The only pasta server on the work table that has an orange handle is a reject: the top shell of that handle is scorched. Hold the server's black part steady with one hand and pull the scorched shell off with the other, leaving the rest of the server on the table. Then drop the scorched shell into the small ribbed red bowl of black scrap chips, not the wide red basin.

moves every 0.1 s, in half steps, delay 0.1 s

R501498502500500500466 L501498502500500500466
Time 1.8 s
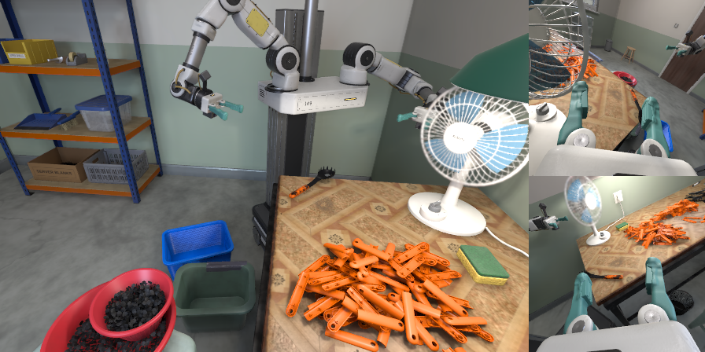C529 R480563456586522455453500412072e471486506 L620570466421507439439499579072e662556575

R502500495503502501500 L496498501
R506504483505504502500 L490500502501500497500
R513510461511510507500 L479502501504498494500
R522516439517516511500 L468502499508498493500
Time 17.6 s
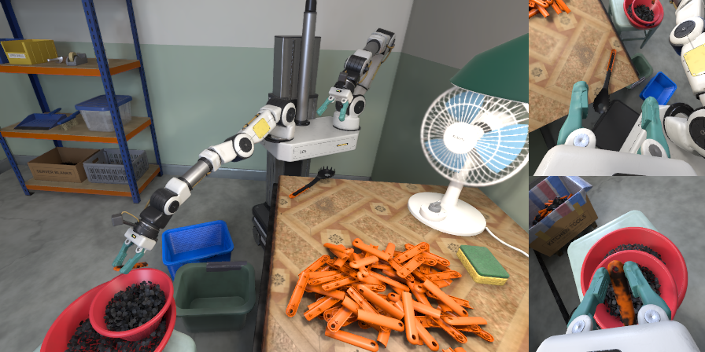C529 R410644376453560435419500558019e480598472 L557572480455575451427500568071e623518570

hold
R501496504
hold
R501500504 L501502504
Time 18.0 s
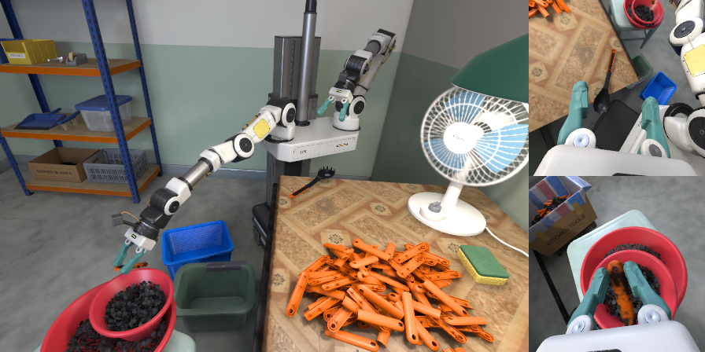C529 R410644376453560435419500558019e481598472 L557572480455575451427500568071e623519570

R501512504e498510501 L501512504e500514500
R501526502e498524501 L501526502e500530500
R503540501e496538501 L501540502e497542499
R501546502e492540503 L501550502e497542499
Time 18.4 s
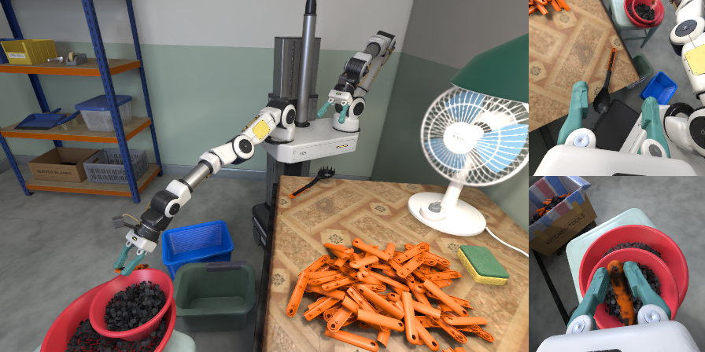C529 R410648376453560435419500558019e480603472 L557576480455575451427500568071e623524570

R501550502e495542504 L501552502e497544497
R501548502e496544501 L501550502e499544498
R501544502e498546501 L501546504e499546498
R501544502e500546500 L501548504e500546500
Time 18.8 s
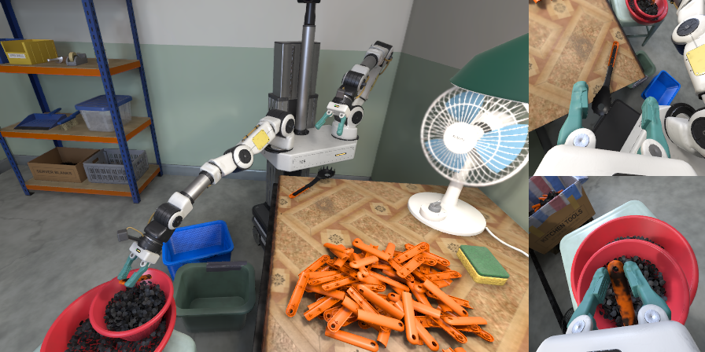C529 R410658376453560435419500558019e479610472 L557586480455575451427500568071e623531570

R501542502e500548500 L501544502e500546500
R500544500e500548500 L501546502e499544498
R501544502e500548500 L501544502e500546500
R501544502e500546500 L501544504e500546500
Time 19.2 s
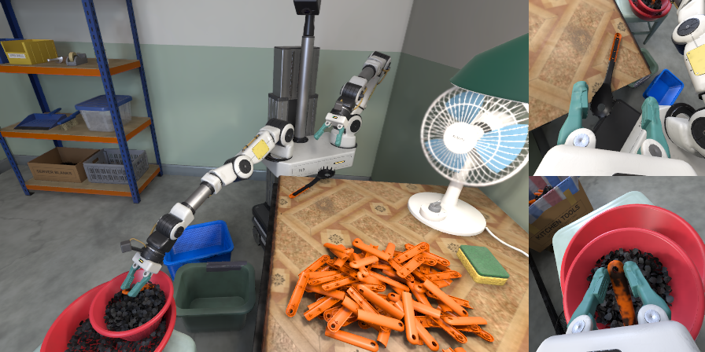C529 R410668376453560435419500558019e479620472 L557596480455575451427500568071e623541570

R501540502e500546500 L501542504e500544500
R500534500e504546499 L501536502e500544500
R500522500e508542497 L501524502e500536500
Re506524498 L501510502
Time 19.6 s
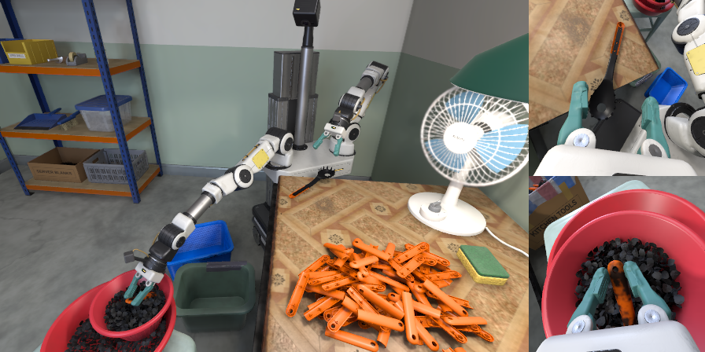C529 R410678376453560435419500558019e480632472 L557606480455575451427500568071e623553570

hold
hold
hold
hold
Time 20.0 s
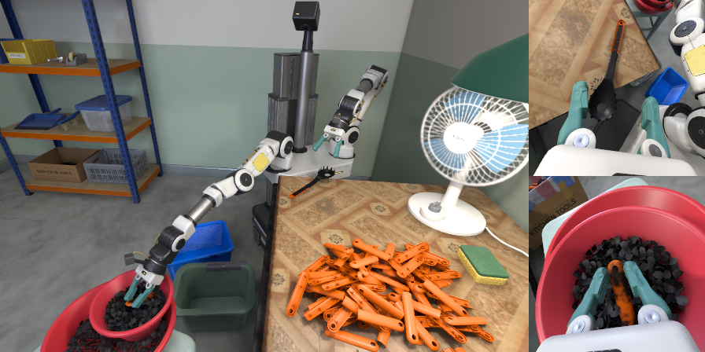C529 R410678376453560435419500558019e480632471 L557606480455575451427500568071e623553570

hold
hold
hold
hold
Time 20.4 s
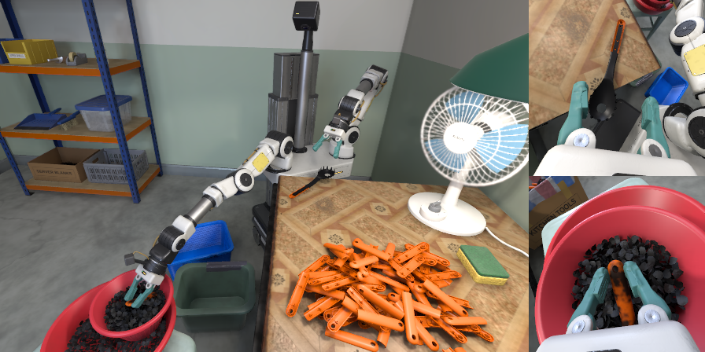C529 R410678376453560435419500558019e480632471 L557606480455575451427500568071e623553570

R501498504500500500513
hold
hold
R501496502
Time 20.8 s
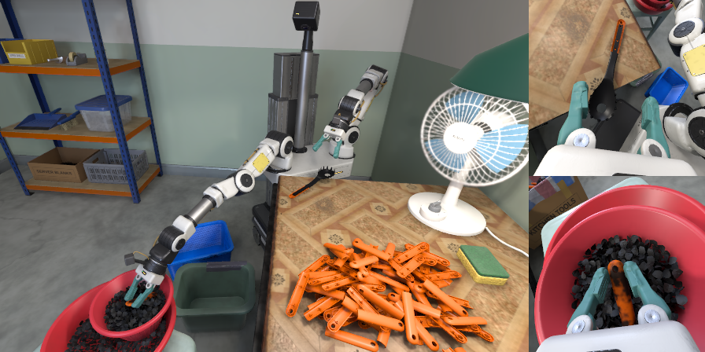C529 R410678376453560435419499558019e481633471 L557606480455575451427500568071e623553570

hold
hold
hold
hold
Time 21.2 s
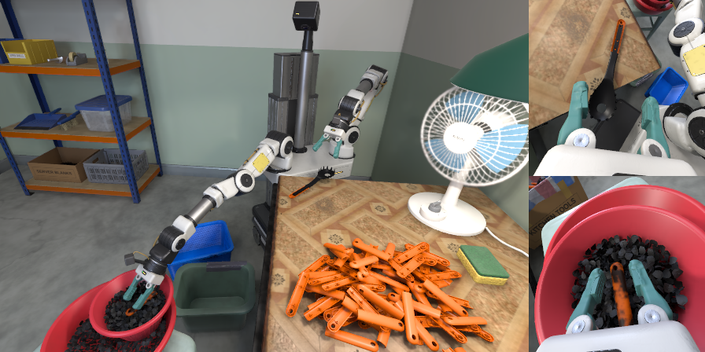C529 R410678376453560435419500558032e481633471 L557606480455575451427500568071e623553570

R503490497e485472506
R502480499e462434514
R503460508
R505430513
